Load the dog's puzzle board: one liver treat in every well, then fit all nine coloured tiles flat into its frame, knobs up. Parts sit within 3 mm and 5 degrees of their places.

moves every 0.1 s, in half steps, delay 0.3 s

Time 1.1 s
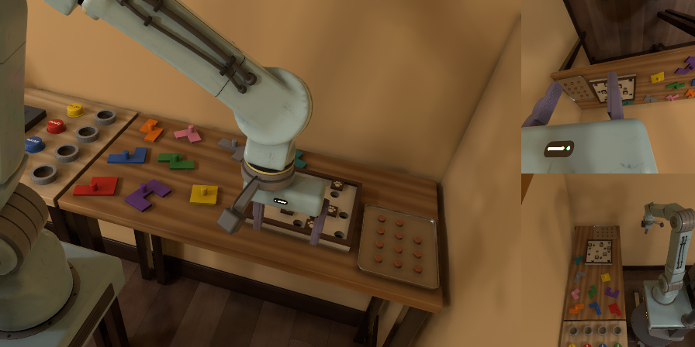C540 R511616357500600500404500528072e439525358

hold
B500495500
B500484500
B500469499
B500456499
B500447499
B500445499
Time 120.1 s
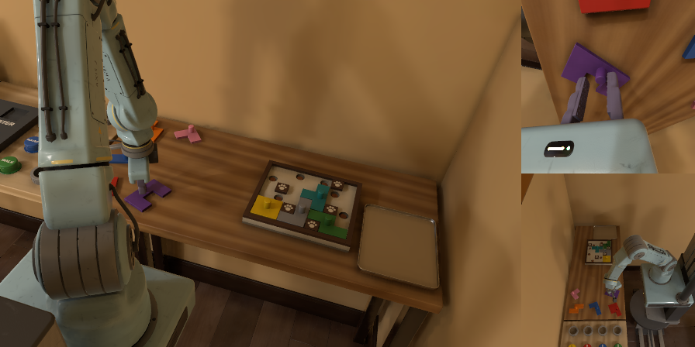C540 R443677444500600500477500597028e435549417

hold
hold
hold
hold
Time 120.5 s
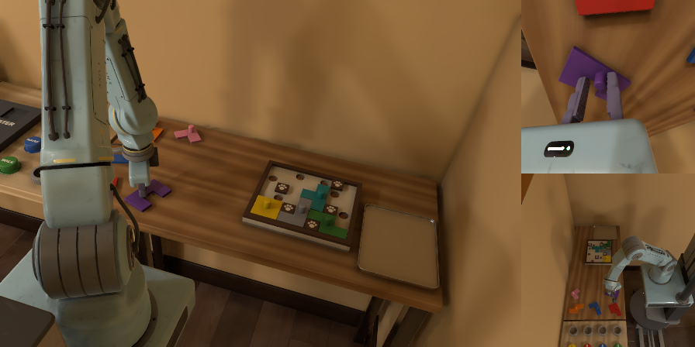C540 R443679444500600500477500597028e436550418

hold
R500498500500500500490
R500482500
R504464499500498500500
R516448497500490500500
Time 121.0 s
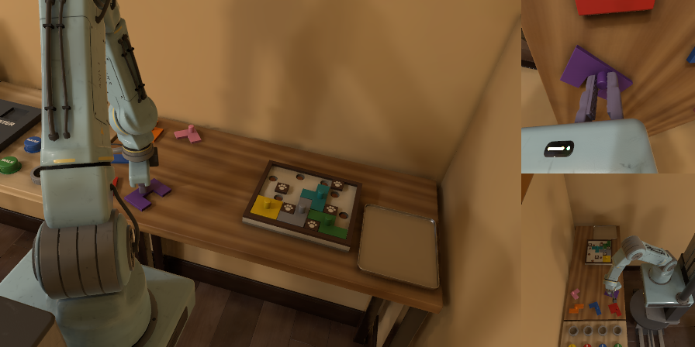C540 R443679444500600500477500597014e436550418

R535440498500476500500
R566442497500456500500
R594456495500438500500
R608476493500428500500
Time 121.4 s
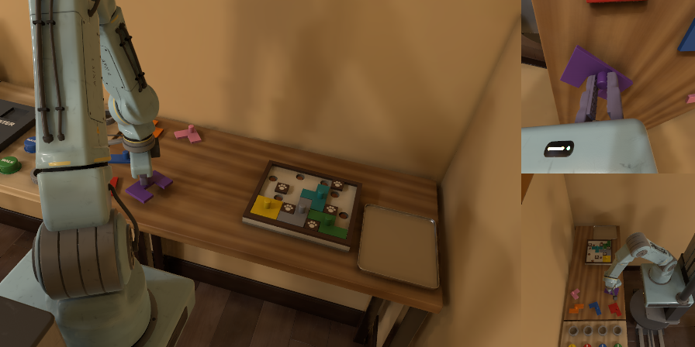C540 R446670444500600500472500596014e436546413

R608492493502426499500
R611500494502424499500
R615500493502422499500
R615500493502420499500
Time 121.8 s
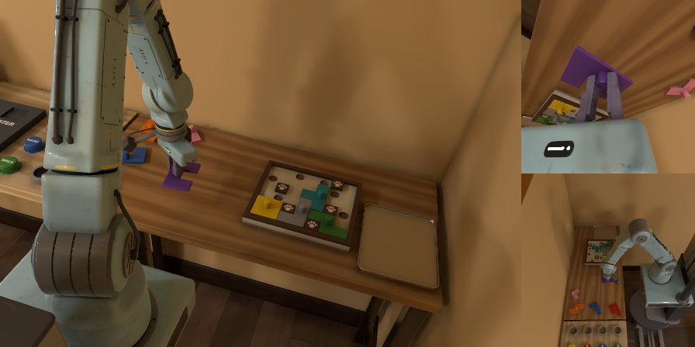C540 R466662443500600500431500573014e450539406

R615500493501420498500
R617498492501422498500
R617498492501422498500
R610500492500426500500
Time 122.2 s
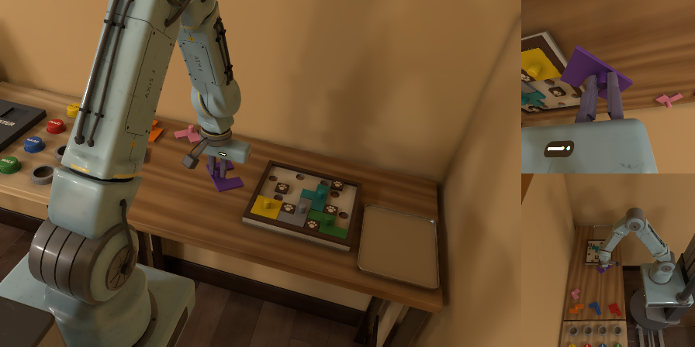C540 R491663441500600500403500522014e472540403

R603500494500430500500
R577506494502448499500
R549514496502466499500
R521524500499484498500
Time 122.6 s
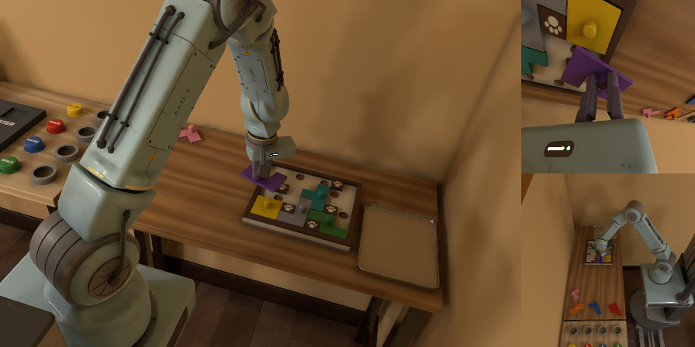C540 R515663439500600499406499466014e491544397

R506528500
R500526500
R499520498
R498512501
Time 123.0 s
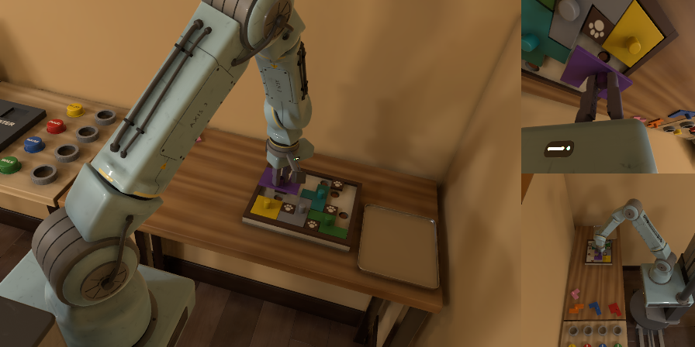C540 R525666438500600500415500447014e501548394

hold
hold
hold
R503506497502498501500
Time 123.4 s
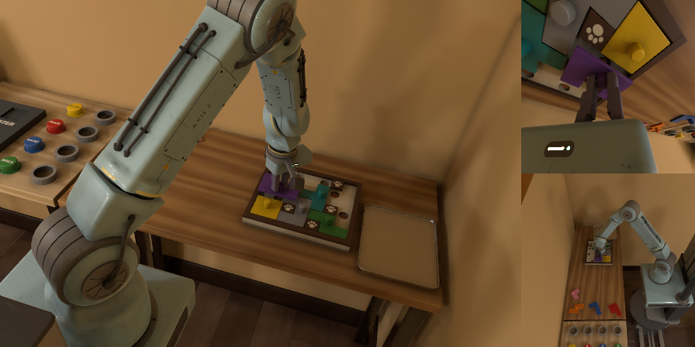C540 R524670438500600500416500446014e502551397

R504512493
R504514493500500500500
R501514498
R500512500
R500510500
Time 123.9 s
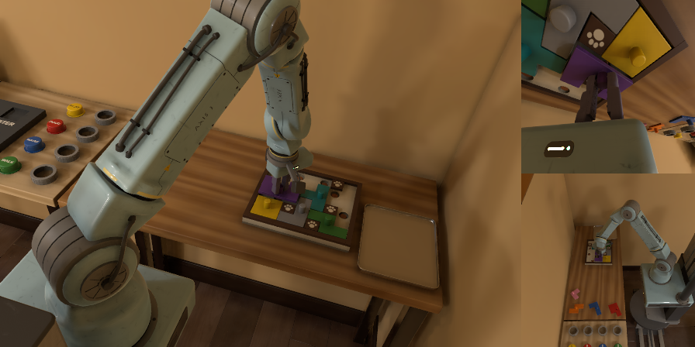C540 R525672437500600501416500446014e503552396

hold
hold
hold
R501500502500500500510
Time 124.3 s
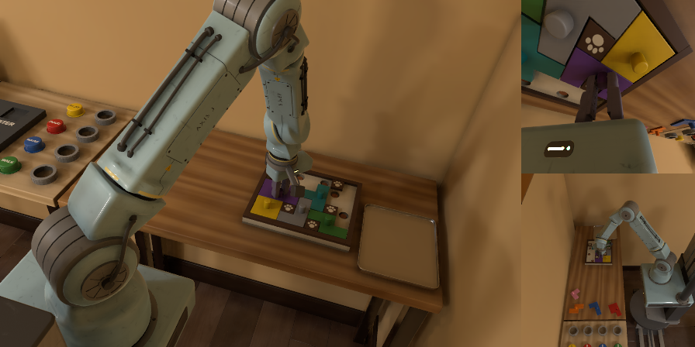C540 R525674437500600500416500446014e504553398

R501500502500500500507
R500500500
hold
R499492498
R499478498
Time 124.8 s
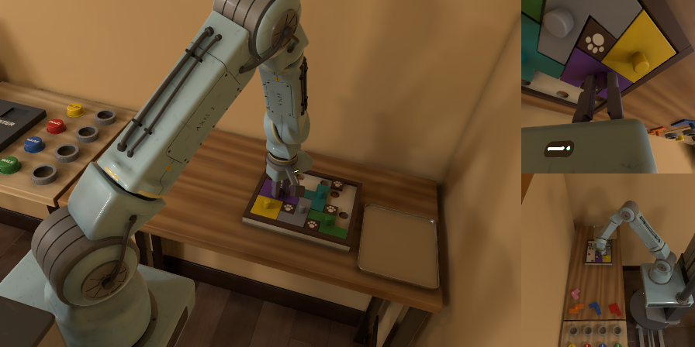C540 R525674437500600500416500446021e504553398

R499470498
R499468498
R493474506500502500506
R482486518501506502500
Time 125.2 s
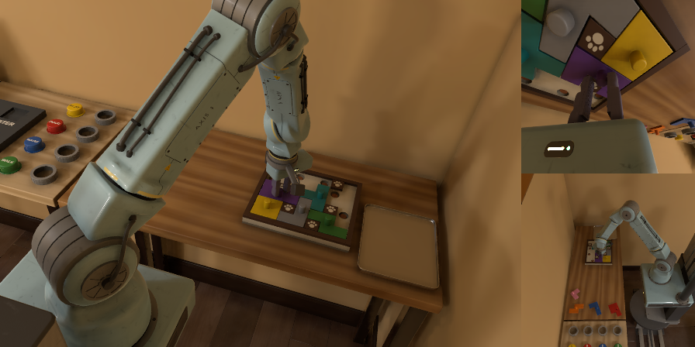C540 R525672437500600500416500446021e503552397

R466498539502512501500
R446502562502522501500
R429500577503528503500
R423500586505530503500
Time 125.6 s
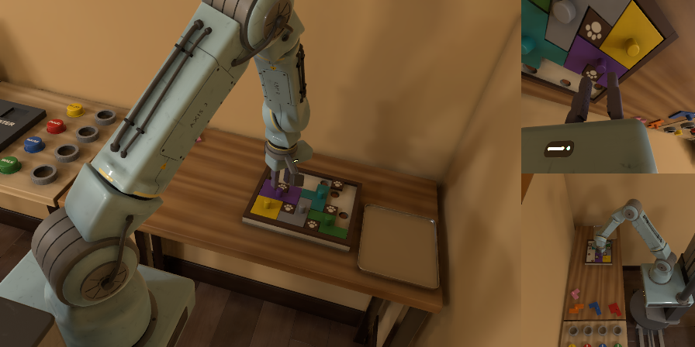C540 R523667438500600500415500448027e501549395

R423500586505530503500
R421500586505530503500
R422500588505532503500
R420500589505532503500
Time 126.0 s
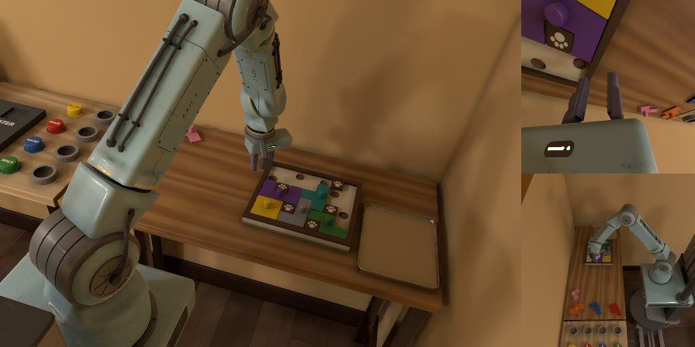C540 R510667454499600504406500465027e492550405

R422500588506532500500
R422500588506532500500
R422504588504530501500
R422508590504532501500
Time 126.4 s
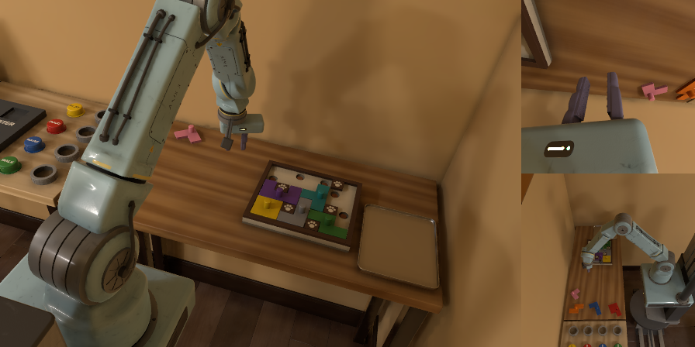C540 R493667473499600508401500488027e480554416

R426514587506530498500
R430520579506528498500
R442520565504524499500
R463516544502516499500
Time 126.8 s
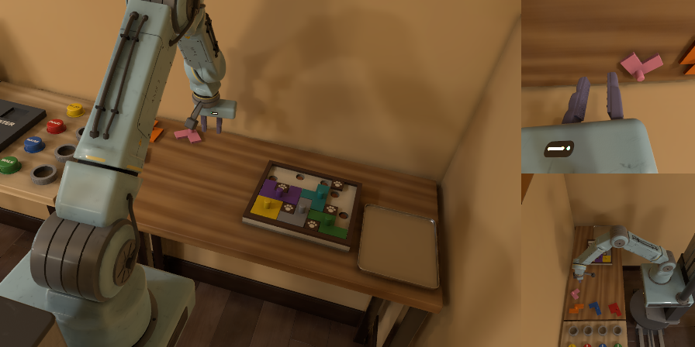C540 R476668493501599512401500511027e465561427

R480510525502508501500
hold
hold
hold
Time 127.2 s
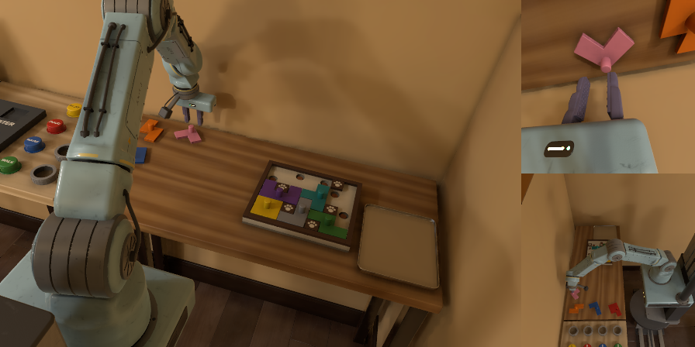C540 R464671506504599514404500527027e453570435

R500500500
R500502500
R499510498
R501522496
R501526496
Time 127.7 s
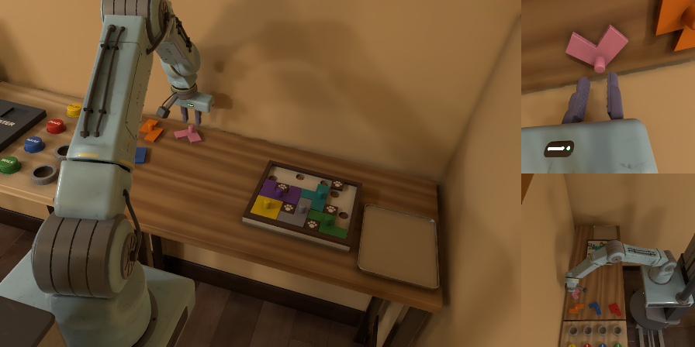C540 R462672508504599515404500529027e453571436

R501526498
R499520498
R500514500
R500506500
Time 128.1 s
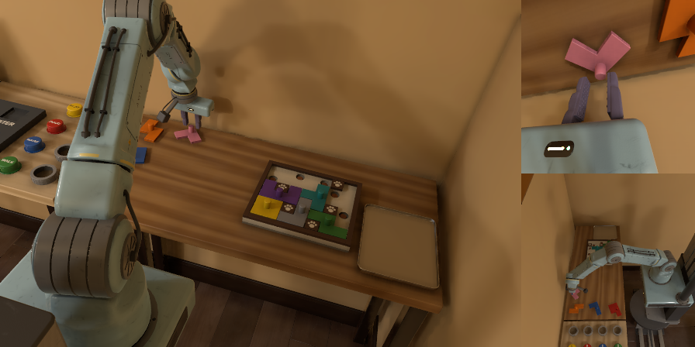C540 R462676507504599515404500529027e453573436

R500504500500502500482
hold
R500500500
hold
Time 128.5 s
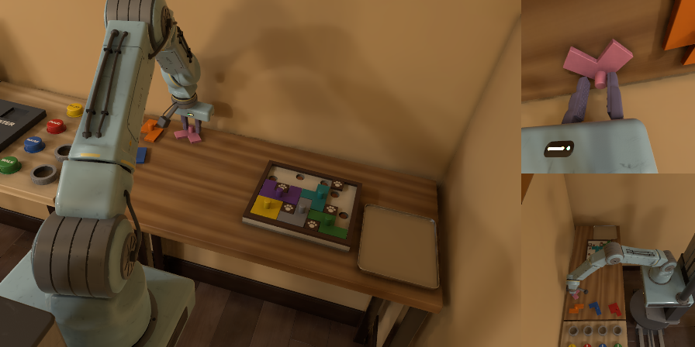C540 R462679507504599515404500529027e453575437

hold
hold
R500498500500500500490
R500484500
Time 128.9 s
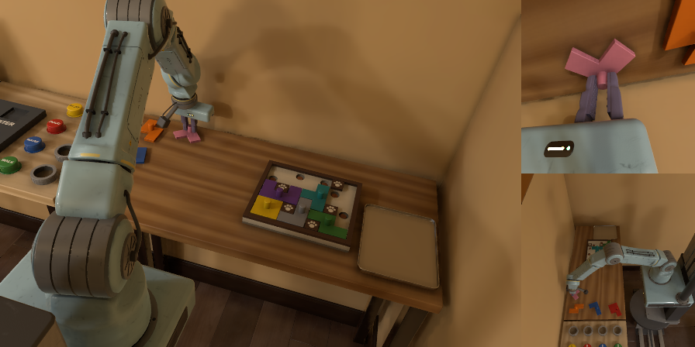C540 R462679507504599515405500530015e453575438

R501466498
R514446492499508498500
R532438482499518498500
R561444465500536500500
R587458449500552500500
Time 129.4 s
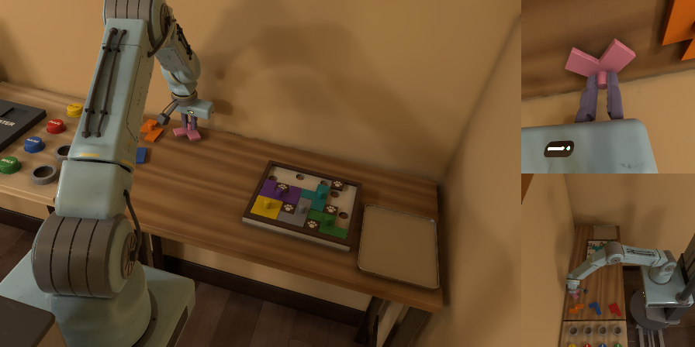C540 R462677507504599515405500530014e453572436

R601478441498560501500
R607494439498564501500
R609502438498566501500
R606502437500564500500
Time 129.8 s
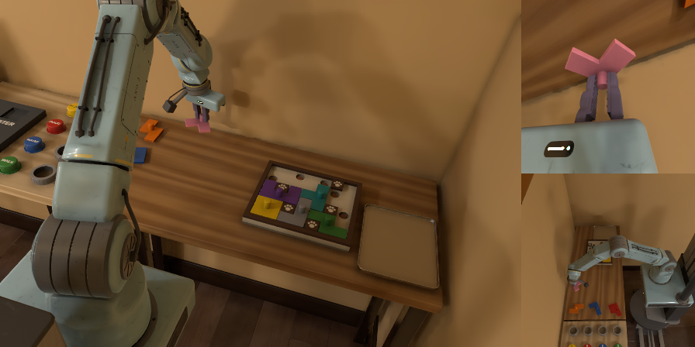C540 R475664500509599514415500553014e455563430

R608500436500564500500
R606500437498564501500
R608502436498566501500
R606502437498566501500
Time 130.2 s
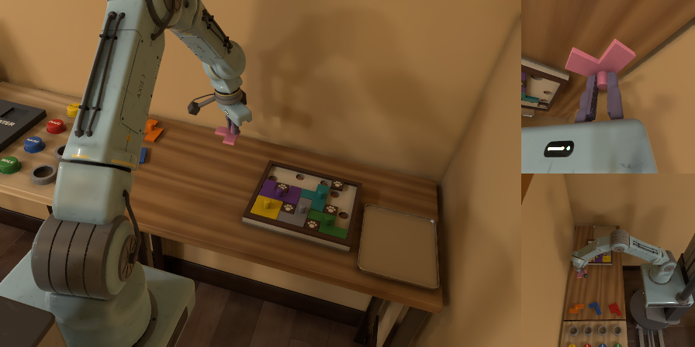C540 R495663488513599509445500583014e460560427

R606500437498564501500
R606500437500564500500
R608502434500564500500
R608502434500564500500
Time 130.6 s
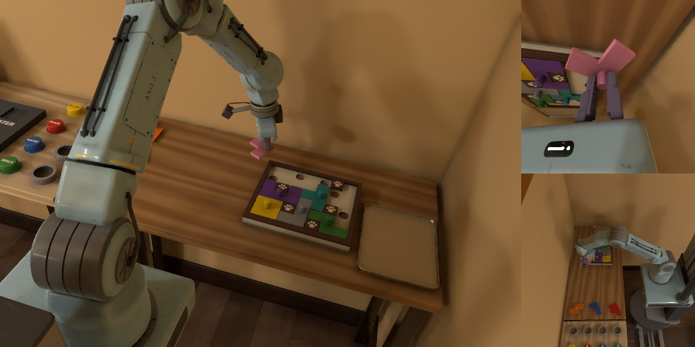C540 R521663472515599501496500600014e469561426

R606502437498564501500
R603500438498564501500
R601500441500562500500
R590502446500556500500
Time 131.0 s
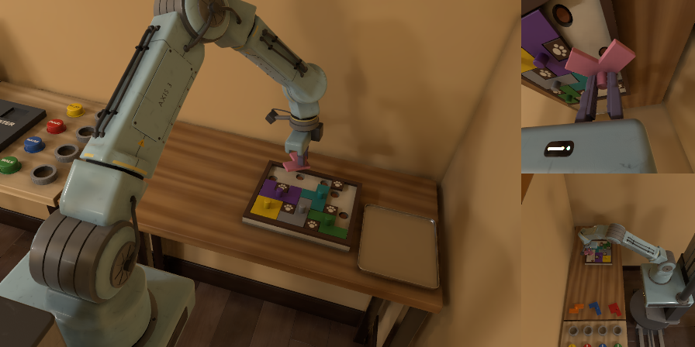C540 R544663458514599494543500590014e480566426

R567508459499542498500
R541516475499524498500
R517524489500510500500
R506528498
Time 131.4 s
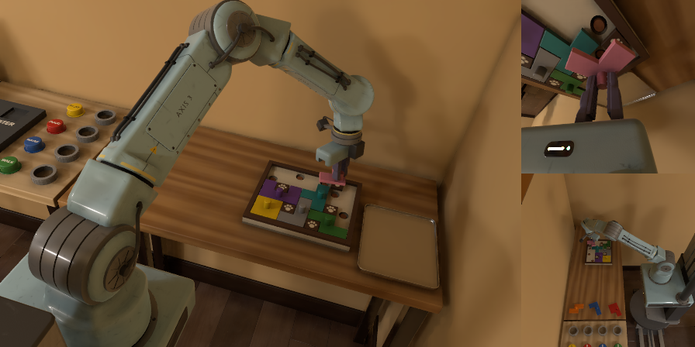C540 R563663447510599488576500565014e493574426

R500526500500500500500
R500520500
R500512500
hold
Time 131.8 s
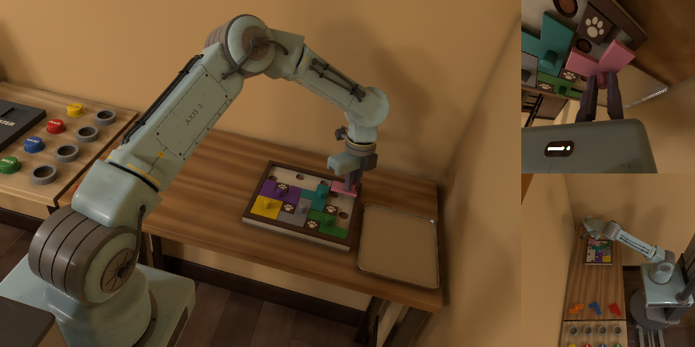C540 R571668442508599487585500552014e498579426

hold
hold
R499500502500504500500
R498500507
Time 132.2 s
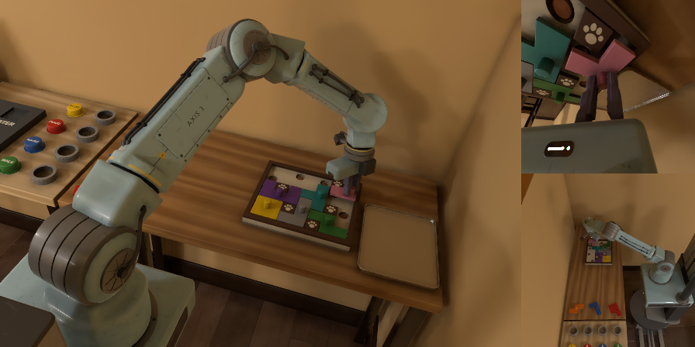C540 R571671442508599487585500552014e499581426

R498506507500502500500
R499510502
R500512500
R499510498
hold
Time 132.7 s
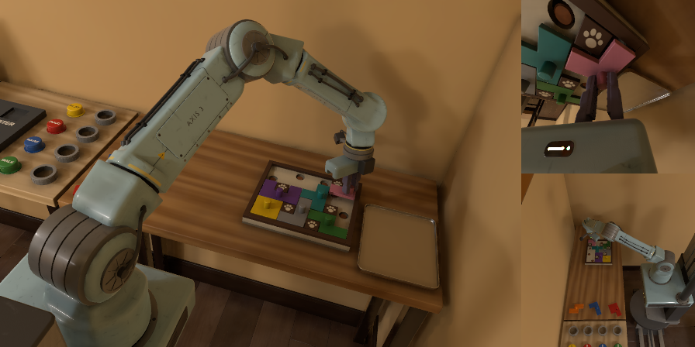C540 R570671443508599486586500551014e498582427

R500502500
hold
hold
R500500500500500500510
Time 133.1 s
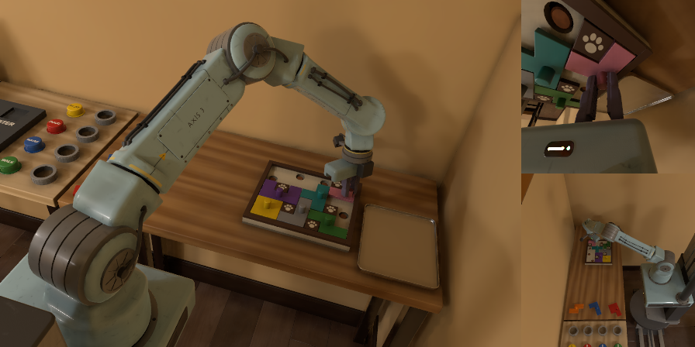C540 R570673443508599486586500551014e499583427

R500500500500500500506
hold
hold
R500498500
R502486499
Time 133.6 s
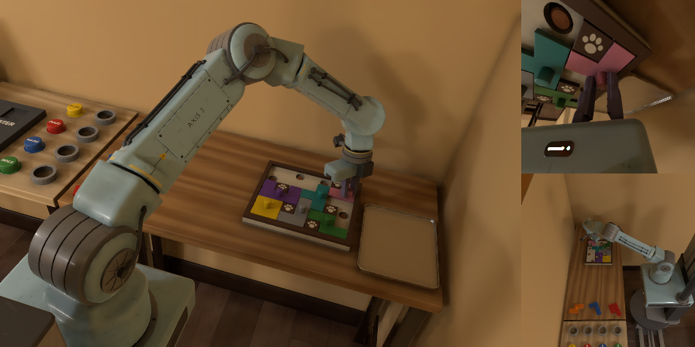C540 R570673443508599487586500551021e499583427

R502470501
R502464501
R498468501500500500507
R485480505500496500500
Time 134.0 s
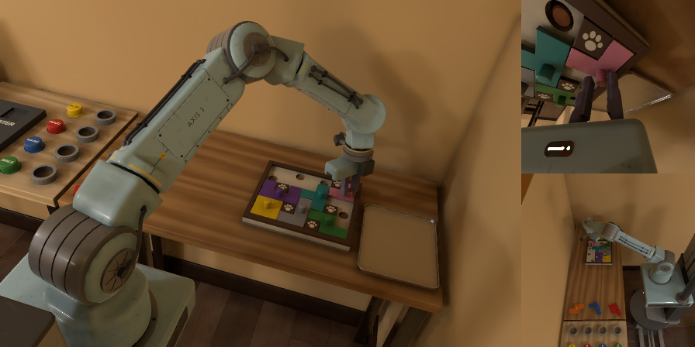C540 R570671443508599487586500551020e499582427

R463494509500492500500
R432500516502484501500
R406500522503476503500
R390498524502472501500
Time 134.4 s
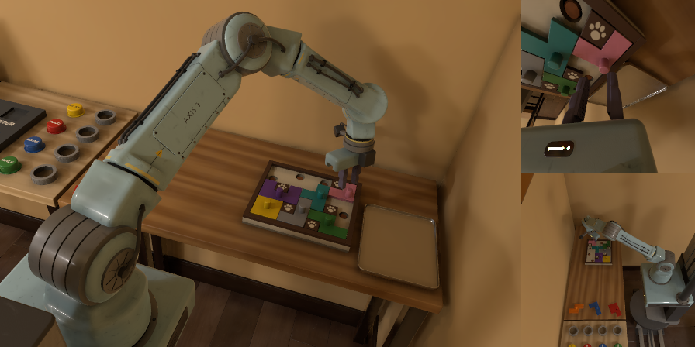C540 R568666444508599487585500552027e497578426

R383500527502470501500
R382500525503470503500
R382500525501470504500
R383498527501470504500
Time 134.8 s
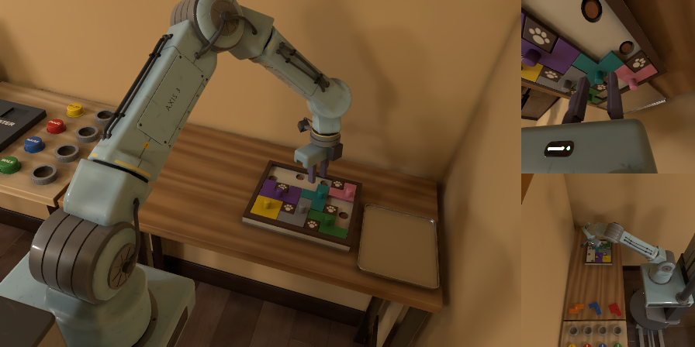C540 R548666449509599491575499567027e484569427

R381498527501470504500
R382500525501470504500
R382500525501470504500
R384500524501470504500
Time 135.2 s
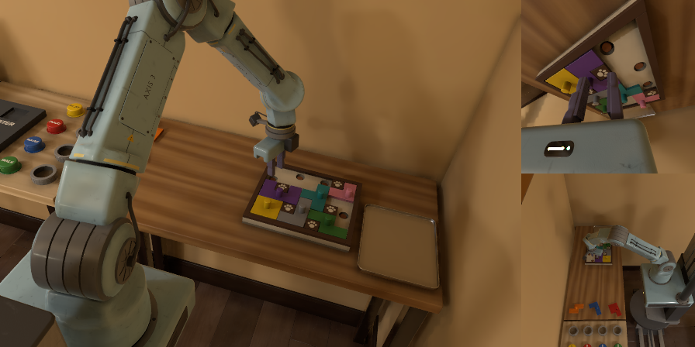C540 R522666454508599494558500582027e469560426

R384498524503470503500
R384500524501470504500
R382500525501470504500
R385500526501472504500
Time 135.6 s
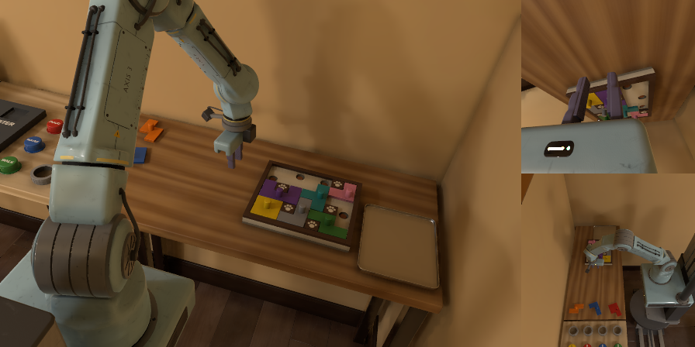C540 R500666459507600497540500591027e455555423

R384498524501472504500
R384498524501470504500
R384502524501470504500
R385508526499470504500
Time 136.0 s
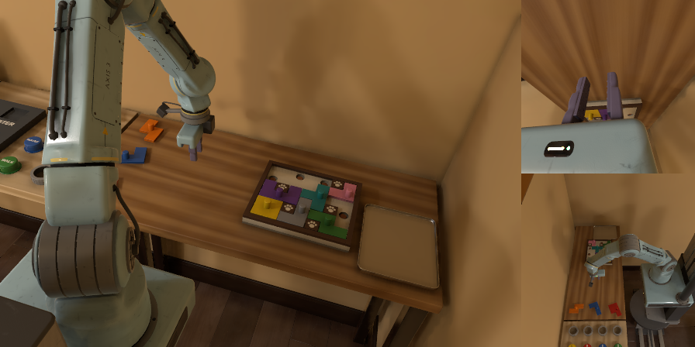C540 R472666466505600499517500599027e443552421

R385514526499470502500
R392520522499472502500
R399524520501474504500
R427522515501482504500
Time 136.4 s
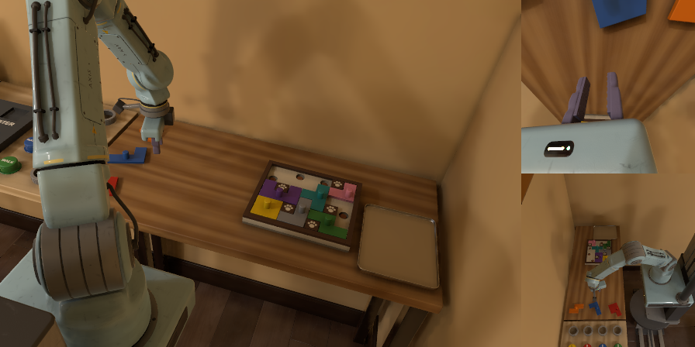C540 R446667471502600500494500600027e431553420

R455518509501490502500
R478510504
R492504502500498500500
hold
